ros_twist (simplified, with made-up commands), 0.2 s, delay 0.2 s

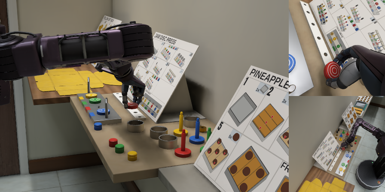R 521 -153 65, 0 0 -100, 100 5 0, 40, tips 13 11 104, 20 64 105, 6 64 105, -8 34 48, -18 34 43. Base. Camera -443 -1050 463, 73 63 -27, 66 -75 1

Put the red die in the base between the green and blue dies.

twist: {linear: {x: -0.011, y: 0.225, z: -0.012}, angular: {x: -0.01, y: 0.01, z: -0.07}}
gripper: {position: 0.025}
thumb: {thumb_x: 0.000, thumb_y: 0.000, thumb_z: 0.000}
index: {index_x: 0.000, index_y: 0.000, index_z: 0.000}
middle: {middle_x: 0.000, middle_y: 0.000, middle_z: 0.000}
ring: {ring_x: 0.000, ring_y: 0.000, ring_z: 0.000}
little: {little_x: 0.000, little_y: 0.000, little_z: 0.000}
cmd_vel: {linear: {x: 0.000, y: 0.000}, angular: {z: 0.00}}
